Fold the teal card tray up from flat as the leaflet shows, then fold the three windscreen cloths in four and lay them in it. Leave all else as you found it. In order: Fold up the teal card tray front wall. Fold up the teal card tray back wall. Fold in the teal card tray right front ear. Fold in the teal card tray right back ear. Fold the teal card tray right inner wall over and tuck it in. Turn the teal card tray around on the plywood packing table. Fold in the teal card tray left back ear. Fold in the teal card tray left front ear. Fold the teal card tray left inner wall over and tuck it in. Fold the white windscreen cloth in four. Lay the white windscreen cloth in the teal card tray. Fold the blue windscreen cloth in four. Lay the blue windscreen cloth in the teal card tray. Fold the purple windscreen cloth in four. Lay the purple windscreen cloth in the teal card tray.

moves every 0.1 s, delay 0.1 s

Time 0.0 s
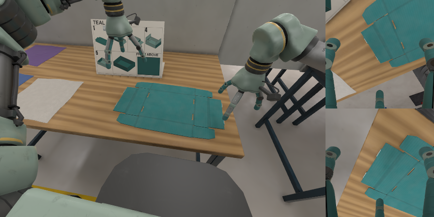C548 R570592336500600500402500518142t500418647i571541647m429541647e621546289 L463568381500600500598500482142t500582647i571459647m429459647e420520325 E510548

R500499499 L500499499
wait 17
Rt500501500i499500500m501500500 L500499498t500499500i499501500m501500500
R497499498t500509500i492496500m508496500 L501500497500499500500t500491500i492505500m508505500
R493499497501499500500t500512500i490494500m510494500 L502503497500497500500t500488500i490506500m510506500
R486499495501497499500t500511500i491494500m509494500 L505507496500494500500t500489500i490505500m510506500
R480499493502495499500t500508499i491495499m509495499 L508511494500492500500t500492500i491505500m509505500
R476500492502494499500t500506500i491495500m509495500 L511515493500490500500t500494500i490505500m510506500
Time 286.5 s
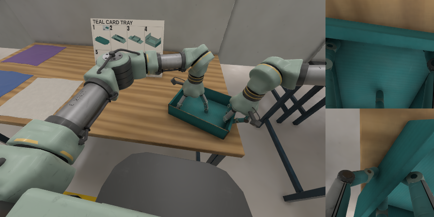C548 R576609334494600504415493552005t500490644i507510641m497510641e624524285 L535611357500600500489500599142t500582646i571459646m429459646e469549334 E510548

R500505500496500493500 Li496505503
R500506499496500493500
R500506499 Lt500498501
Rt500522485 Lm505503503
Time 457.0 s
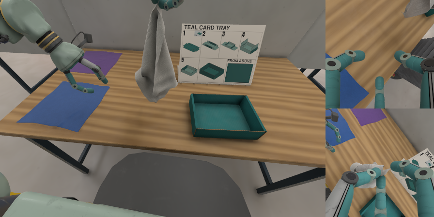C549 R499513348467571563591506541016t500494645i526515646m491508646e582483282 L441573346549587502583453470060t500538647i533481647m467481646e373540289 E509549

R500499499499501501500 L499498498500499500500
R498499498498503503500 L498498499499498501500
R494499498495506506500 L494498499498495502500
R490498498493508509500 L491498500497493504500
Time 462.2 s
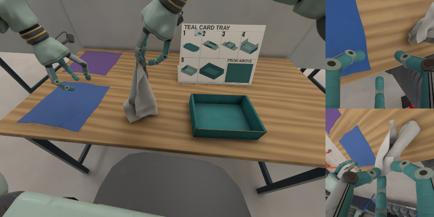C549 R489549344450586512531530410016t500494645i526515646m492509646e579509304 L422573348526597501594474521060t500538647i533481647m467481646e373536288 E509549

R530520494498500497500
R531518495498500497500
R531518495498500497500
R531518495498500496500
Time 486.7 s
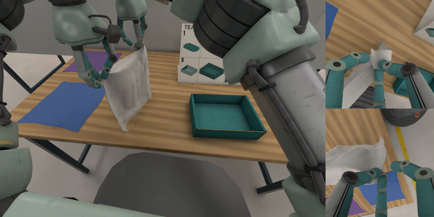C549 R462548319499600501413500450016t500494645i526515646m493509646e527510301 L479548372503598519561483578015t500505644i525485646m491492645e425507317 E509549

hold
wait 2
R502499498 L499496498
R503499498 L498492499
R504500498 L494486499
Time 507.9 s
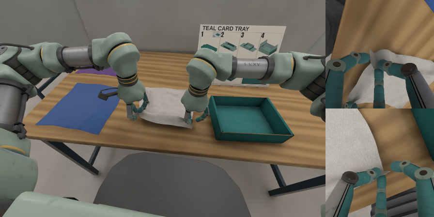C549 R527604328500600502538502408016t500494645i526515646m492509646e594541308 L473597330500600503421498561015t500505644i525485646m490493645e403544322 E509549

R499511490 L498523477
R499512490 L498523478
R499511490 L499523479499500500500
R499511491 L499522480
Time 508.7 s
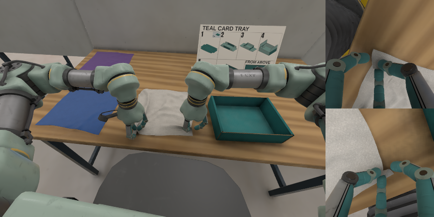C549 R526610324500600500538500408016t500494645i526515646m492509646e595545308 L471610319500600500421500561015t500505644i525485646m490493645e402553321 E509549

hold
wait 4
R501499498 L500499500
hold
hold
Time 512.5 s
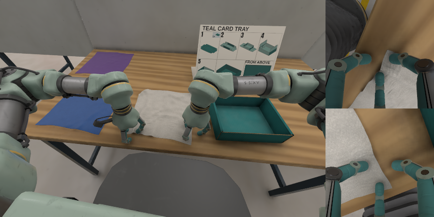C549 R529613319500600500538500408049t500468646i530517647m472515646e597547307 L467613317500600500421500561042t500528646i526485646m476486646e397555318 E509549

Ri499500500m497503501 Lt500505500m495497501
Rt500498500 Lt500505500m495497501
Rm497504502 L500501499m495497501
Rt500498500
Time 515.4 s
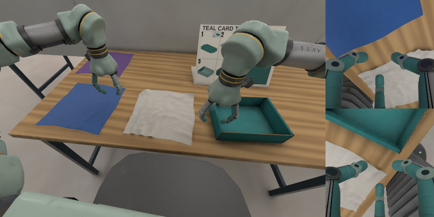C549 R544587320500600500487500401051t500467646i529517646m471517647e610532297 L445587356500600500513500599049t500532647i528484647m472484646e390531311 E509549

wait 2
R496499499500501501500t500504500i496498500m504498500 L502499501500501500500t500498499i498502499m502501499
R490499500500502501500 L503500503500502500500t500492497i490506496m510506497
R478499500500505500500t500501500i498499500m502499500 L506502508500504500500t500498499i497502499m502501499
R468500501500507500500t500507498i490494497m510494497 L508504511500506500500t500492498i490506497m509506497
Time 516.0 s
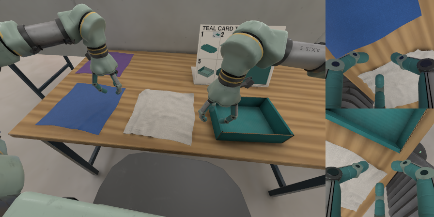C549 R542587320500600500486500401044t500470646i526515646m474515647e608533299 L445587357500600500514500599038t500528645i523487645m476486645e391531312 E509549

R459500502500509500500t500502500i496498499m504498499 L510506514500508500500t500502502i503498502m498499502
R454501502500510500500t500509498i489494496m511494496 L511507515501509500500t500497500i495502499m505503499
R452502502500510500500t500498502i504502502m496502502 L512507515501510500500t500504502i505497503m496497503
R452502502501510500500t500497501m495503502 L512507514501509500500i504498502
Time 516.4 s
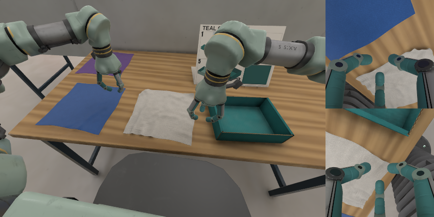C549 R530587321500600500477500403029t500476645i518511644m482511644e597533306 L448589361500600500522500598033t500526646i520488645m479488645e395532315 E509549

R453503502501511500500 L512507513500510500500
R454503502501511500500 L512508512500509500500m498499500
R454504503500511501500 L512508511500510500500i501499500
R454505503500510501500 L512509510500509500500
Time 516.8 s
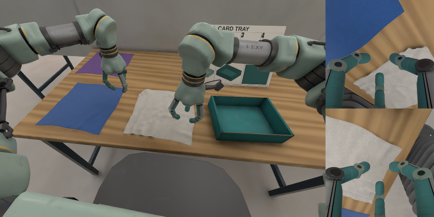C549 R516588322501600500467500406041t500471646i524514647m475514647e583535312 L452592365500600500531500595041t500529647i525486647m475486647e400533318 E509549

R454505503500510501500 L512509509501510500500
R455506503500510500500 L512509508500509500500
R455506504500510500500 L512509506500509500500
R456507504501510500500e456511508 L512509504500509500500
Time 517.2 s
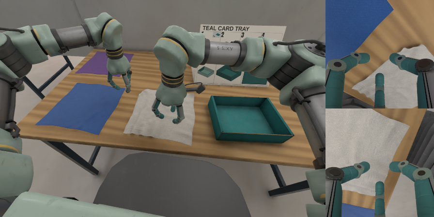C549 R502590323500600500457500410041t500471646i525514647m475514647e570536315 L455595368500600500540500591042t500529647i525485647m475485646e404534320 E509549

R456508505501509500500 L511510503501508500500
R457510505501508501500 L511511502501507500500
R457511505500507501500 L511511502501506500500
R457514505500507501500 L511511502500506500500
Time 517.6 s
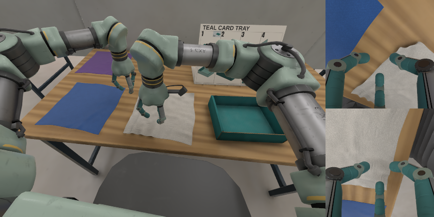C549 R489592325500600500448500414041t500471646i525514647m475514647e557539317 L458598370500600500548500588042t500529647i525485647m475485646e406536322 E509549

R457516505500507500500 L511512502500505500500
R458519505501507500500 L511512501500505500500
R458520505501507500500 L511513500500505500500
R459522505501507501500 L511513500500506500500
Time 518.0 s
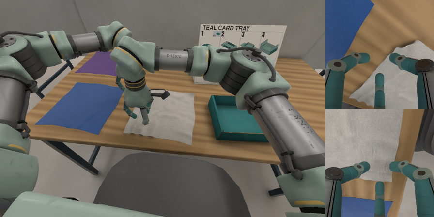C549 R476597327500600500442500418041t500471646i525514647m475514647e543542317 L461601371500600500553500585042t500529647i525485647m475485646e409538324 E509549

R460523505500506501500 L511514499500506500500
R463522505500506501500 L510513499500505500500
R470518504501505500500 L509511498500504500500
R478513502501504500500 L506508499500503500500
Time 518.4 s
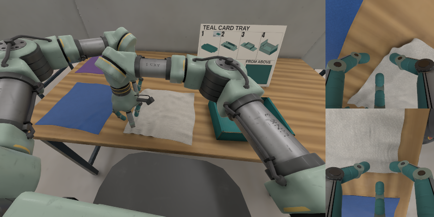C549 R464604329500600499437499422041t500471646i525514647m475514647e531547315 L464606371500600500558500582042t500529647i525485647m475485646e412540325 E509549

R487508501 L504504499
hold
hold
hold
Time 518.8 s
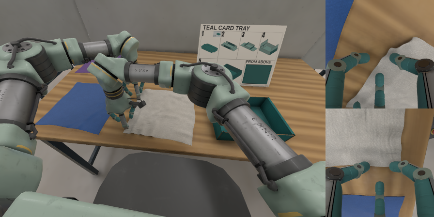C549 R459608329500600500435500424041t500471646i525514647m475514647e528549313 L466608371500600500559500581042t500529647i525485647m475485646e412541325 E509549

hold
R502499498 L501499498
R503501498 L502501497
R504504498 L502504496
R504507498 L503507496
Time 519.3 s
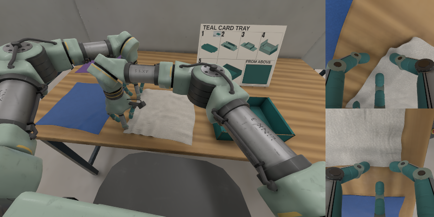C549 R460608329500600500435500424041t500471646i525514647m475514647e528549314 L466608371500600500559500581042t500529647i525485647m475485646e412541325 E509549

R503509499 L502509496
R502509499 L502509497
R502508499 L501508498
R502506499 L501506499
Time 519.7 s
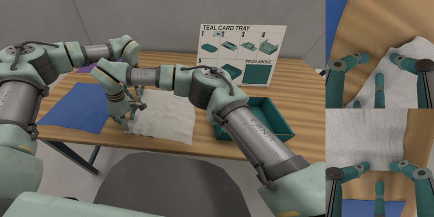C549 R460611329500600500435500424041t500471646i525514647m475514647e529551314 L466611370500600500559500581042t500529647i525485647m475485646e412543326 E509549

hold
hold
R501501499
Lt500501500
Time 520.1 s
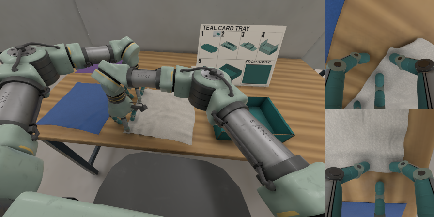C549 R460612329500600500435500424041t500471646i524514646m475514647e529552314 L466612370500600500559500581041t500528646i525485647m475485646e412544326 E509549

Ri502501500
hold
Rt500503500i497498500m504498500 Lt500497501i496503500m503502501
R502500500t500504501m504497500 L501501497t500496501i495503500
R502500501m504497500 L501501496t500495500m504502500
R503500502t500505500i497498500m505497500 L501502495t500494500i495503500m505503500
R503500502t500506500i497498501m505498500 L501502494t500494500i495503500
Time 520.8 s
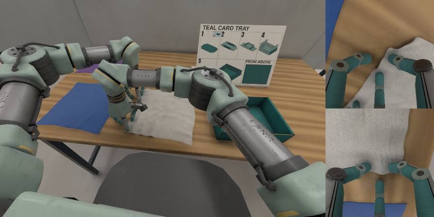C549 R460612330500600500435500424033t500475647i521513646m479512647e529552314 L466612370500600500559500581033t500524647i521488647m478487647e412544326 E509549

R504500503i497498501m505498500 L502501494t500495500i495503500m504503500
R504500503t500505500i496498500m505497500 L502501494t500495500i495503500m504503500
R504501503t500506500i496497500m505497500 L502501494t500495500i495503500m504503500
R504501503t500506500i496497500m505497500 L502501494t500495500i495503500m504503500
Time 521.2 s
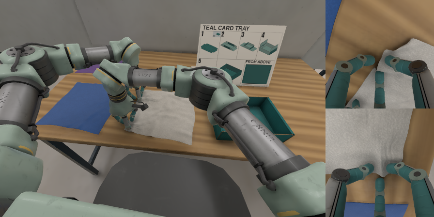C549 R461612331500600500435500424022t500481647i517511647m485509647e530552314 L467612369500600500559500581021t500518647i515491647m483490646e412544326 E509549

R504501503t500505500i496497500m505497500 L502501494t500495500i495503499m504503500
R504501502t500506500i496497500m505497500 L502501494t500495500i495503499m504503500
R504501502t500505500i496497500m505497500 L502501494t500496500i495503500m504502500
R504501502t500505500i496497500m505497499 L502501494t500496500m504502500
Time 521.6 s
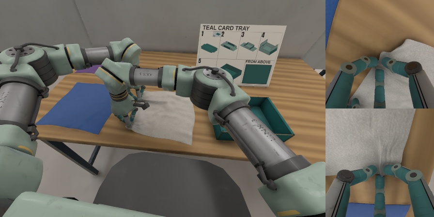C549 R462612332500600500435500424010t500488647i513508646m490506647e530551315 L467612367500600500559500581009t500511646i509495646m487493646e411544325 E509549

R504501502t500506500i496497500m506497499 L502501494t500496500i495503500m504502500
R503501503t500506500i496497500m505497500 L502501493t500495500i494503499m504502500
R503501502t500506500i496497500m505497500 Lt500495500i493503499m505503500
Rt500506499i499499499m507496498 Lt500494500i492502499
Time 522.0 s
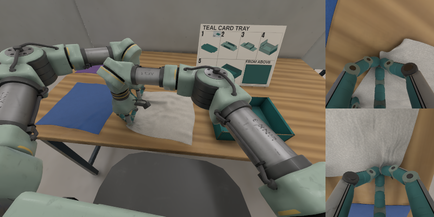C549 R463612333500600500435500424002t500493647i510506647m493504648e531551315 L468612366500600500559500581003t500508647i508497648m489494647e411544325 E509549

Rt500503498i497497498m505497497 Lt500497499i495501498m503501499
Rt500510494i487492492m514491491 Lt500489494i485506491m513507493
Rt500517490i478486486m522486484 Lt500481489i475512483m523512485
Rt500521487i473484481m527483478 Lt500477486i470515478m528515480
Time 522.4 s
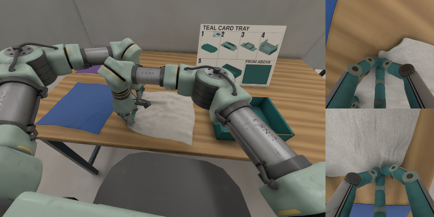C549 R463612333500600500435500424000t500495647i510506647m495504648e531551315 L468612366500600500559500581001t500506648i507498648m489495648e411544325 E509549

L501502498
hold
Li472515478
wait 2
R502498499 L501499498
R502494499 L502495498
R504486499 L504488498500500501500
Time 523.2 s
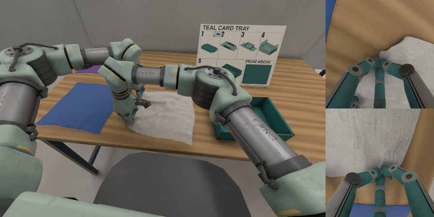C549 R464612333500600500435500424000t500495647i510506647m495504648e531551315 L468612366500600500559500581000t500506647i506498648m490494647e411543325 E509549

R506478498500500501500 L507479498501500502500
R509472497500500502500 L510472497501500503500
R513470496e517488503 L513469496501500504500
R516470496500500503500 L516470496501500505500
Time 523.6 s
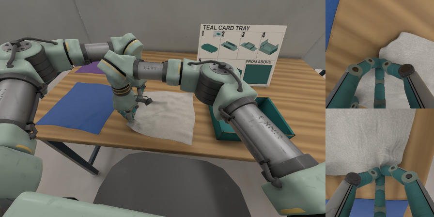C549 R466605333499600500435499424000t500495647i510506647m495504648e535547315 L470605365498600500559501581000t500505647i506497648m490494647e413539325 E509549

R518471497501500503500 L518471496501500506500
R520472496501500503500 L520473496501500507500
R521473496501500504500 L522474496501500507500
R523474495500500504500 L523474496501500507500
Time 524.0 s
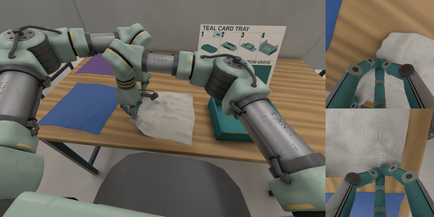C549 R471597332496600501435498424000t500495647i510506647m495504648e542544316 L475598364491600501559504581000t500505647i506497648m490494647e420533327 E509549

R525476495500500504500 L525475496501500508500
R526477495500500504500 L526477495501500508500
R527479495500500504500 L527479495501500508500
R528482495500500504500 L528481494501500507500
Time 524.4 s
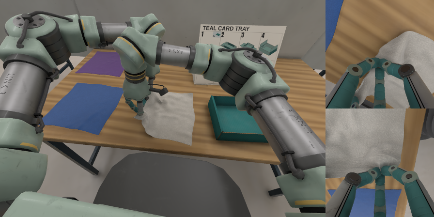C549 R478591331491600501435495424000t500495647i510506647m495504648e551541317 L482591363484599502559508581000t500505647i506497648m490494647e431526328 E509549

R529484495501500504500 L529483495501500507500
R530486495501500504500 L530485494501500507500
R530487495501500504500 L531487495501500507500
R531488495500500504500 L532488494501500507500
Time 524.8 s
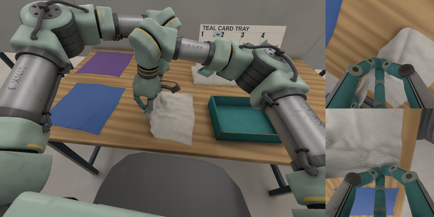C549 R486586330487599502435493424000t500495647i510506647m495504648e561541317 L491587362477597503558512581000t500505647i506497648m490494647e442522329 E509549

R530490495500500504500 L531490494501500507500
R525492495 L525492495501500506500
R519495496500500502500 L519495496
R511497497 L511497497501500502500
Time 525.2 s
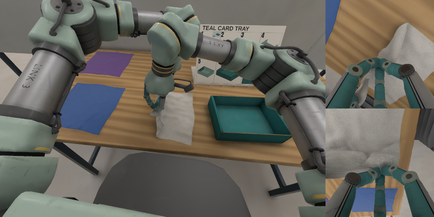C549 R494584329483599502436491424000t500495647i510506647m495504648e571541316 L499584361470595504557515581000t500505647i506497648m490494647e453520328 E509549

hold
hold
hold
hold
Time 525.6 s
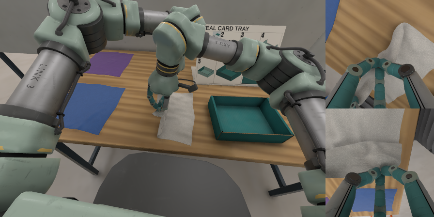C549 R495584329483599502436490424000t500495647i510506647m495504648e572541315 L500584361470595504557515581000t500505647i506497648m490494647e455519328 E509549

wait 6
Le502506502
Le499513504
Le499521507
Le499525508
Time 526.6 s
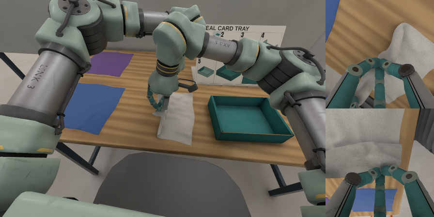C549 R495584329483599502436490424000t500495647i510506647m495504648e572541315 L500584361470595504557515581000t500505647i506497648m490494647e454522328 E509549

Le499525507
R501499499 L500499499500500501500e502524506
R504500498501500501500 L503500498e507518504
R509501497 L508502497500500503500
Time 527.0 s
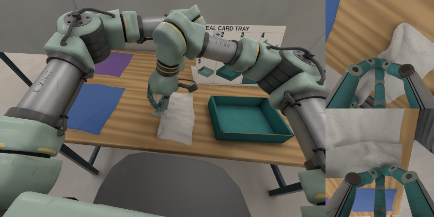C549 R495584329483599502436490424000t500495647i510506647m495504648e572541315 L500584361469595504557515581000t500505647i506497648m490494647e454528330 E509549

R516505496501500502500 L517505496501500504500
R523509495500500503500 L524509495501500506500e537501495
R527512495500500503500 L528512495501500507500
R529515495500500504500 L530515495502500508500
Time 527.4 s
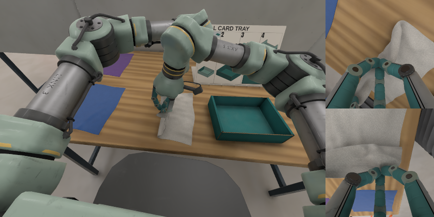C549 R501586328481598503436489424000t500495647i510506647m495504648e579544314 L506587360464593504556518581000t500505647i506497648m490494647e462529329 E509549

R528518495 L529517495502500508500
R527520495501500503500 L527520495502500508500
R525522495501500503500 L524522495501500508500
R523524496501500503500 L523524495501500507500
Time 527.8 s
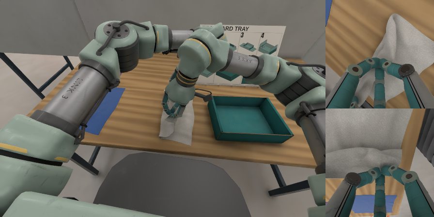C549 R509592327477597503436487424000t500495647i510506647m495504648e589550311 L514593359456590506554521581000t500505647i506497648m490494647e475532327 E509549

R521527496e524530487 L521527496501501506500
R519528496500500502500e522527487 L519528496501501505500
R516529496e518527488 L516529497
R513527497 L513527497501500502500e524530491
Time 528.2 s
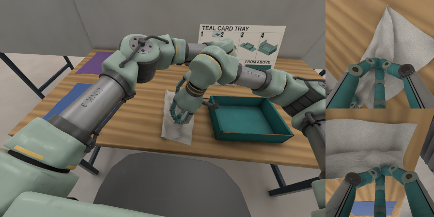C549 R515601326475597503437486424000t500495647i510506647m495504648e596558307 L520601359451587506553524581000t500505647i506497648m490494647e486539323 E509549

R509523498 L509522497e516527494
R506516498 L505516498e510523496
R503509499 L502510498
hold
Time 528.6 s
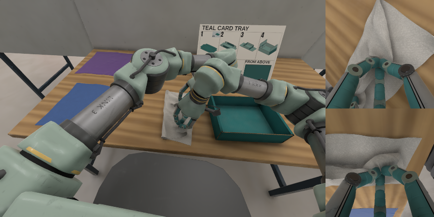C549 R518607326474597503437486424000t500495647i510506647m495504648e598562305 L522607358450586507553524581000t500505647i506497648m490494647e489545322 E509549

L499501498
hold
R499499499
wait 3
R498499499 L497498499
R497499499
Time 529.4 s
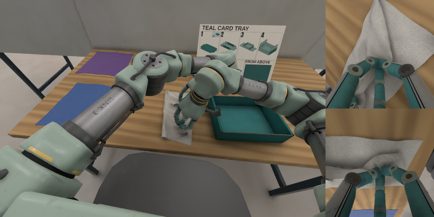C549 R518607326474597503437486424000t500495647i510506647m495504648e599563305 L523608358450587507553524581000t500505647i506497648m490494647e490546322 E509549

hold
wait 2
L498499499
L498500498499500498500
L497502498499500494500
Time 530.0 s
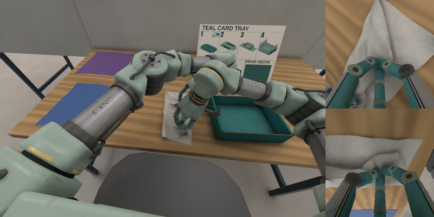C549 R518607326474597503437486424000t500495647i510506647m495504648e598563305 L522607358450587507553524581000t500505647i506497648m490494647e489546322 E509549

L497504498498500489500e476502511
L496506498498500484500
L496507498497500481500
L496508498497500480500
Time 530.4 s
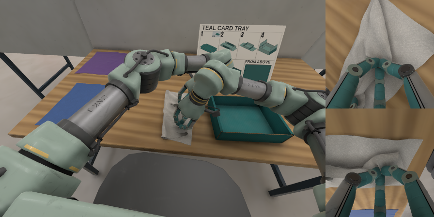C549 R517607326474597503437486424000t500495647i510506647m495504648e598563305 L522609358460591505555520581000t500505647i506497648m490494647e480547326 E509549

L496507498498500482500
L497505498498500486500
hold
hold
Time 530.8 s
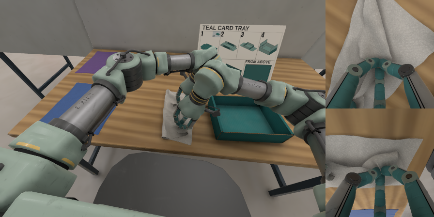C549 R517607326474597503437486424000t500495647i510506647m495504648e598563305 L522611358477597503558511581000t500505647i506497648m490494647e469550330 E509549

hold
L499500499
hold
hold
hold
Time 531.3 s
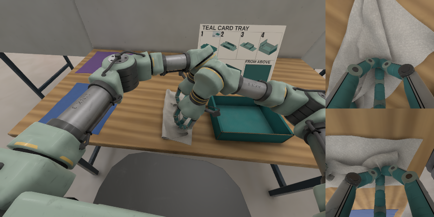C549 R518607326474597503437486424000t500495647i510506647m495504648e598563305 L522611358479598503559510580000t500505647i506497648m490494647e468551330 E509549

L498500500t500483489i476513481m524514483
L498500501t500500496i493503492m508505493
L497500502t500517499i514491498m489494498
L497500503t500521500i521486499m482490499
L497499503t500522500i524484500m480488500
L497498504t500520500i514491500m486491501
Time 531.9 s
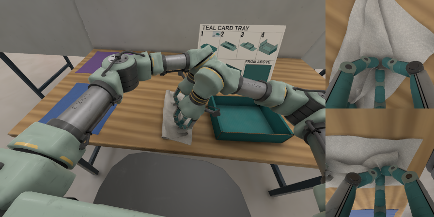C549 R518607326474597503437486424000t500495647i510506647m495504648e598563305 L521612359479598503558511580027t500520645i519489646m480489645e468551330 E509549

L497499504t500517500i505497500m490494501
L498499504t500513501m493495502
L498499503t500498500i496502499m502501500
L498499503t500486498i488507496m512507497
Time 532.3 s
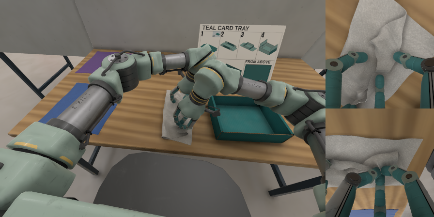C549 R518607326474597503437486424000t500495647i510506647m495504648e598563305 L521611360479598502559511580052t500537645i528484646m471483646e469550330 E509549

L497499503t500479495i480512492m521512492
L497499503t500480494i480512491m522513490
L497498503t500489497i489507496m512507495
L497497503t500498501i499501501m502501501
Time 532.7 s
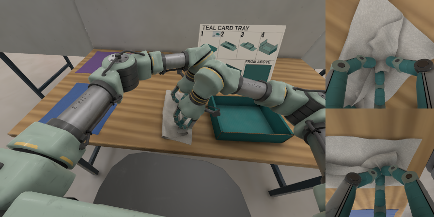C549 R518607326474597503437486424000t500495647i510506647m495504648e598563305 L520611361479598502559511580008t500515640i509495639m491495639e469550330 E509549

L497497504t500502503i504497504m496498504
L497498504t500503503i506496504m495498504
Lt500503503i505497504m496498503
Li504498503m497499502
